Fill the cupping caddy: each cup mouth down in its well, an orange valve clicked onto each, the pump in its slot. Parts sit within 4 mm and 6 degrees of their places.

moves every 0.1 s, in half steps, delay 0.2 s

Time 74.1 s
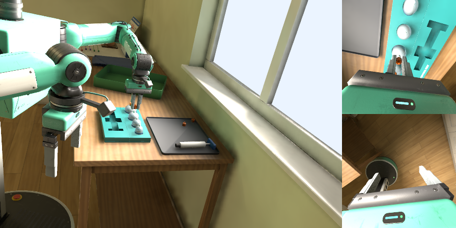C524 R458599386501600500488500401110e383561334 L484638555500600500406500466016e446572639

L498508501
L498508501
L498508501
L498510501
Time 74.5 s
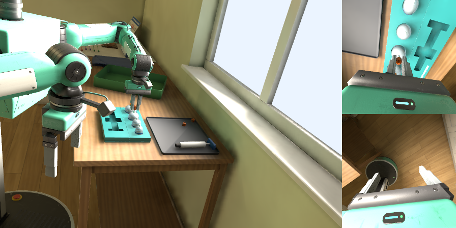C524 R458599386501600500488500401110e383561334 L484639555500600500406500466016e446573639

L498510501
L498508501
L498504501
L498502501
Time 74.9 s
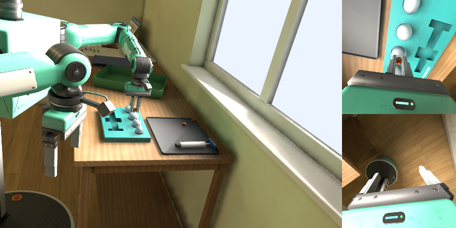C524 R458599386501600500488500401110e383561334 L484641555500600500406500466016e446574639

hold
hold
L498504501
L498508501
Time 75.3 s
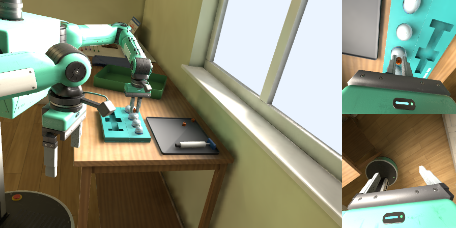C524 R458599386501600500488500401110e383561334 L484642555500600500406500466016e446574639

L496512502
L496514502
L496518502
L497520503
